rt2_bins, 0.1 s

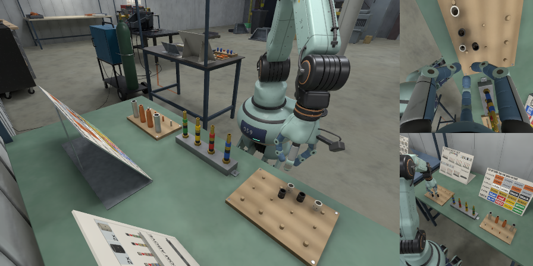R 356 286 119, 0 -1 -100, 72 -69 1, 24, tips 0 -20 146, 17 10 146, -17 10 147. Base. Camera 833 404 496, -59 -58 -56, -71 70 2

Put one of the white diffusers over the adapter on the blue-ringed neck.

0 127 134 116 128 128 131 212 128 128 128 128 128 128 128 128 128 128 128 128
